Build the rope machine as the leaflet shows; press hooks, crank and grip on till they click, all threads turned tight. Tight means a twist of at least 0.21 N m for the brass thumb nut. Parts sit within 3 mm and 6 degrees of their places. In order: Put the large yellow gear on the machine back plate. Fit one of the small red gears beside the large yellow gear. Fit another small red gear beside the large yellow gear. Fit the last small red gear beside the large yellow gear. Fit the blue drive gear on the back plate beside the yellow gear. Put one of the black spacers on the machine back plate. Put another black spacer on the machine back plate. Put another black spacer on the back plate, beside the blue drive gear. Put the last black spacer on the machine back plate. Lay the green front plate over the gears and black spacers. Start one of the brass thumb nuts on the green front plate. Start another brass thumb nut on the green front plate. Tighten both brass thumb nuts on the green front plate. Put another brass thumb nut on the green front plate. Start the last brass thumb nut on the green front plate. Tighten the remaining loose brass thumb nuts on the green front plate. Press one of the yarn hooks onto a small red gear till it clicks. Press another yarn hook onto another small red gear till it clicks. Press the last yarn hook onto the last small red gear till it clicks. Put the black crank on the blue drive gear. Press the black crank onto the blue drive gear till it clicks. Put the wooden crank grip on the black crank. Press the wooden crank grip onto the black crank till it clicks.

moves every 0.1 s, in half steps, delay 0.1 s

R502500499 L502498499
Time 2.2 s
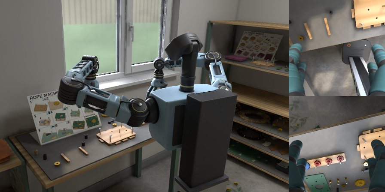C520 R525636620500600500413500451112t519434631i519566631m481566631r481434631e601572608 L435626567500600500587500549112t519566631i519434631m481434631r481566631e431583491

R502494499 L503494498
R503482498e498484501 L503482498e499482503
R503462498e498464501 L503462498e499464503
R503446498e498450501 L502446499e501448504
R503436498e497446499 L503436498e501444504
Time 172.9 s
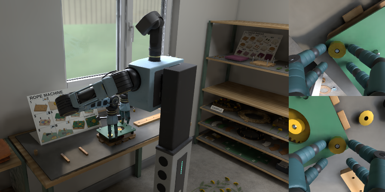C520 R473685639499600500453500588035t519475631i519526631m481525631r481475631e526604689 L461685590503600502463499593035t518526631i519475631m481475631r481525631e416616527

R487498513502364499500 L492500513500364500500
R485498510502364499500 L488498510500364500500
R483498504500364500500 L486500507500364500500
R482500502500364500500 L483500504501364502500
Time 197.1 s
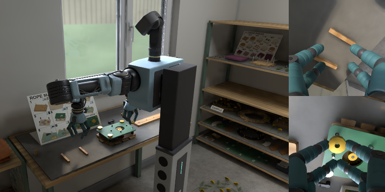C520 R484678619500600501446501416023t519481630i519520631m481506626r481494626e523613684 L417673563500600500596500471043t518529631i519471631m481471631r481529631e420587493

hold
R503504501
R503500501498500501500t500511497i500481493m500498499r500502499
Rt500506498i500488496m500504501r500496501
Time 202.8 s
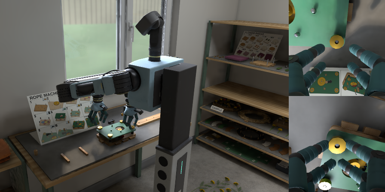C520 R485684619500600500446500416024t519481630i519521631m481509628r481491628e523613684 L435676613500600500428500431040t518528631i519472631m481472631r481528631e412604542

Ri502487496
Ri502487496 L502500499
Ri502487496 L502510499
Ri502487496 L502522499
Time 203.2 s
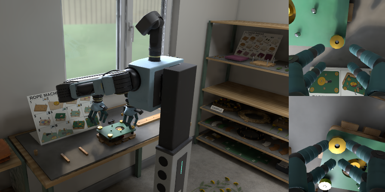C520 R485684619500600500446500416024t519481630i519521631m481509628r481491628e523613684 L435676613500600500428500430040t518528631i519472631m481472631r481528631e412604541

Ri502487496 L502532499
Ri502487496 L503534501
Ri502487496 L503530501
Ri502487496 L502522499
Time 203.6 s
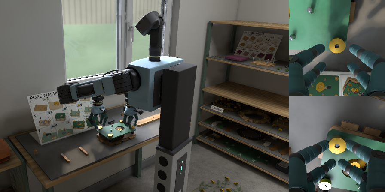C520 R485684619500600500446500416024t519481630i519521631m481509628r481491628e523613684 L435682613500600500428500430040t518528631i519472631m481472631r481528631e413607542

Ri502487496 L502514499
Ri502487496
Ri502487496
Ri502487496 L502498499
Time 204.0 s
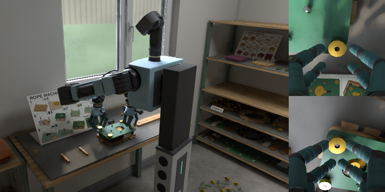C520 R485684619500600500446500416024t519481630i519521631m481509628r481491628e523613684 L435684613500600500428500431040t518528631i519472631m481472631r481528631e413608542

Ri502487496
Ri502487496
Ri502487496
R502500499500502500500i502486495m500499499r500501499 L502500499500502500500t500488500i500511501m500512500r500488500
R503500501500506500500i502486495 L502500499500506500500
R503500501500508500500i502486495 L503500501500508500500t500488500i500511500m500512500r500488500
R503500501500510500500t500508498i502486496 L503498501501510502500t500498499i500504498m500504498r500496498
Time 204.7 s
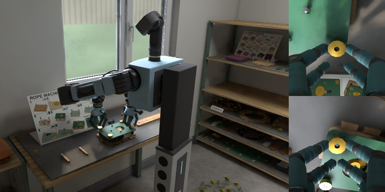C520 R485684619500600500443500418023t518481630i519521631m481508627r481492627e523614684 L435684613500600500426500433025t518520632i519479632m481482631r481518631e413608542

R504500502500522500500i502486495 L506498501499522503500t500493496i500513494m500511495r500490495
R506500506500544500500i502486495 L509500503498544501500t500486493i500523489m500518490r500482490
R510500508500574500500i502486495 L513500506500574500500t500484493i500526489m500520490r500480490e498486516
R515500509501606502500i502486495 L518498505500608500500t500482493i500527488m500517492r500483492e497480521
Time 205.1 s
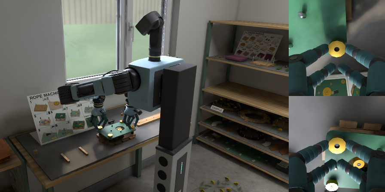C520 R486684620500600500425500434023t518481631i519521631m481508627r481492627e525615684 L436684613500600500412500452022t518519630i519481630m481494626r481506625e413607544

R519500507501630502500i502484495m500498500r500502500 L522496505500630500500t500481493i500528488
R524500503500642500500t500511496i502482493m500496498r500504498 L524498501498640501500
R523500499500644500500t500513495i502479492m500493497r500507497 L526498495498644501500i500528487m500513493
R524502496500646500500t500515495i502476491m500491496r500509496 L524498489500646500500
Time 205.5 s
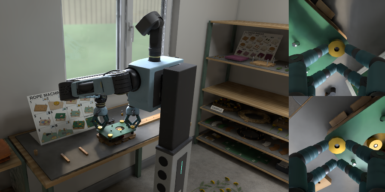C520 R489684621500600500400500510023t518481630i519520631m481507626r481493626e532621683 L440684614499600500405499532022t518519630i519481631m481495626r481506626e412603547

R522500490500646500500t500516494i502474489m500490495r500511495 L521498484500646500500
R520500487500646500500t500518493i502471486m500488493r500513493 L517498482498644501500e495474503
R517500482500644500500i502471486r500512493e532548469 L513498480498644501500e495472503
R513500480502644499500i502472486e531550463 L509498477498646501500e494472499
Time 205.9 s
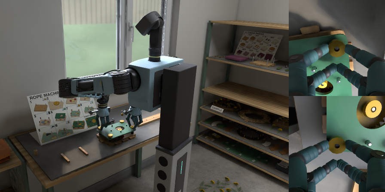C520 R492684619500600500445500583022t518482630i519520631m481506626r481495626e539628679 L443684611499600500465500594022t519519630i519481631m481495626r481506626e412599547

R509500477502646499500i502472487 L503498476499646498500e494474494
R503500476500646500500i502472487m500488494e510536467 L496498476499646498500e494474492
R499502477501646502500i502472487e491516482 L493498478500644500500e494474492
R493502478501644502500i502472487e477504491 L488498482498644501500
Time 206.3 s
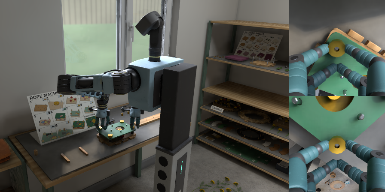C520 R493684615500600500531500595022t518482630i519520631m481506626r481495626e541635673 L442684607500600500551500586022t519519630i519481631m481495626r481506626e411595546

R490500481500644500500i502472487e476502492 L485498484498646501500
R486500486500646500500i502472487e475500495 L482498488500646500500
R483500489500646500500i502472487e475498495 L480498492500646500500
R481500493500646500500i502472487e481500496 L479498497500646500500
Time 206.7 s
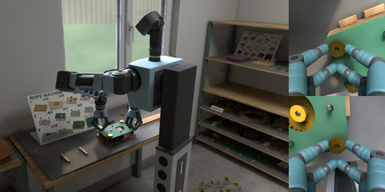C520 R490684613500600500593500536022t518482630i519520631m481506626r481495626e537635672 L439684605500600500599500514022t519519630i519481631m481495626r481506626e410590545

R482500498500646500500i502472487e483500497 L479498504500646500500
R481500503500646500500i502472487e492504496 L479498509500646500500
R483500507500644500500i502472487e496500498 L482498512500644500500
R483500511501644502500i502472487e500500500 L487498516501644502500
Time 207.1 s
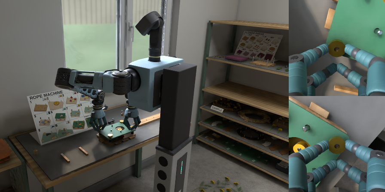C520 R486684613501600500587499451022t518482630i519520631m481506626r481495626e535636671 L435684606500600500573500432022t519519630i519481631m481495626r481506626e410587547

R488500515501646502500i502472487e507504500 L492498520500646500500
R490500518501646502500i502472487e511502502 L495498522500646500500
R495500515500620500500i502472487e513502501 L498498518500622500500
R498500511500576500500i502472487e510502501 L500498512501578502500
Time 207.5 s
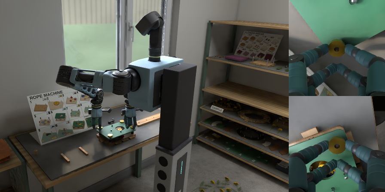C520 R484684616500600500520500402022t518482630i519520631m481506626r481495626e536636671 L434684609500600500497500400022t519519630i519481631m481495626r481506626e411586550

R501500504500536500500i502472487e506502501 L502498506501536502500
Rt500512496i502479492m500495498r500505498 L503498501500512500500
Rt500507498i502487496m500502501r500497501
Ri502487496 L502498499
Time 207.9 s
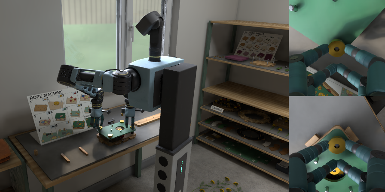C520 R484684617500600500504500400022t518481630i519520631m481506627r481494627e537636671 L434684610500600500481500402022t519519630i519481631m481495626r481506626e411586551

Rt500508498i502485495m500501500r500500499
Rt500511496i502482493m500497498r500504498
R502500499501498502500t500505498i501491497m500498499r500502499 L502498499500498500500t500491497i500515495m500507497r500493497
R502498499501494502500t501500500i500501500m500500501r500499501 L502498499500494500500t500501500i500501500m500499500r500499500
R502498496500480500500t500498500i500502500m500503501r500497501 L502498496500480500500t500502500i500498500m500498500r500502500
R502498492500460500500t500496500i500504500m500505501r500495501 L502498492500460500500t500504500i500496500m500496500r500504500
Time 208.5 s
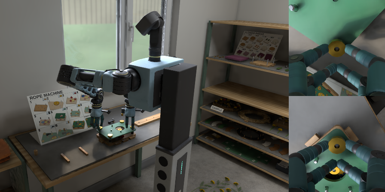C520 R484684616500600500507500400025t518480631i519522631m481508627r481492627e536636672 L434684610500600500483500401025t519521631i519480631m481493627r481506627e411586551

R504498488500432500500t500494500i500505500m500511502r500489502 L504498488500432500500t500505500i500494500m500489502r500511502
R510500486500400500500t500494500i500505500m500513503r500487503 L506498484500400500500t500506500i500494500m500486503r500514503
R514500486500378500500t500498500i500502500m500512503r500488503 L511498483500378500500t500503500i500497500m500487503r500513503
R516500485500368500500m500509502r500491502 L512500482501368502500t500500501i500499500m500491502r500510502
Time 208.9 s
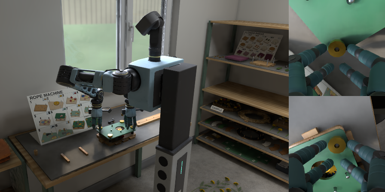C520 R485684615500600500550500414036t518474631i519526631m481518629r481482629e532633674 L434684608500600500529500404036t519526631i519474631m481483629r481517629e411587548

R518498488500366500500i500499500 L513500484500366500500i500501500m500494502r500506502
R518498491499364498500 L517500486500364500500t500499500r500504501e498510489
R518498495499364498500 L518500491500364500500e499508496
R521500498499364498500m500501500 L520498494501364502500
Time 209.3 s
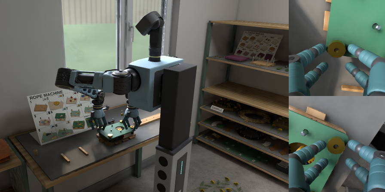C520 R488684613500600500598500478035t518474631i519526631m481524631r481476631e527626678 L437684606500600500590500456035t519526631i519474631m481476631r481524631e410589546

R521498503500364500500 L521498498501364502500m500499500
R519500507500364500500 L521500503500364500500
R517498511500364500500 L519500507502364499500
R516500513500366500500 L517500508502364499500
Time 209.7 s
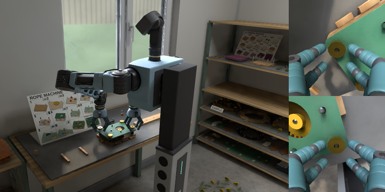C520 R491684613500600500581500558035t518474631i519526631m481525631r481475631e524618681 L440684606500600500593500537035t519526631i519474631m481475631r481525631e410592546

R513498516500366500500 L515500512501362502500e502520503
R508500516502364499500 L513498516501362502500e504520509
R503498519502364499500e476444514 L508500516500364500500e504520509
R500498519499364498500e476442511 L505498518500364500500
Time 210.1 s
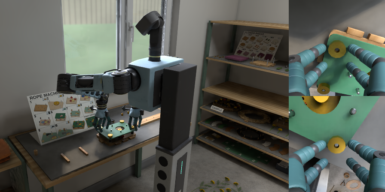C520 R493684616500600501512499599035t518474631i519526631m481525631r481475631e521610684 L442684608500600500535500594035t519526631i519474631m481475631r481525631e411596547

R497498517499364498500 L501500516500364500500
R493500514500364500500 L498500516501364502500
R487500513500364500500 L494498516501364502500
R486498512500364500500 L490498514503364501500
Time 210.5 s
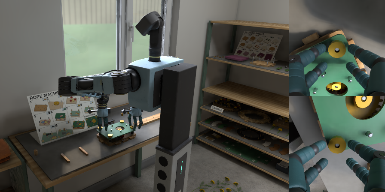C520 R492684619500600500434500576035t518475631i519526631m481525631r481475631e516600685 L442684611500600500454500589035t519526631i519474631m481475631r481525631e412600547

R484498508502364499500 L488500510502364499500e504518495
R483498504502364499500 L484500508502364499500e503516493
R483500499500364500500 L483500504500364500500e503514493
R482500495500364500500 L482500498500364500500
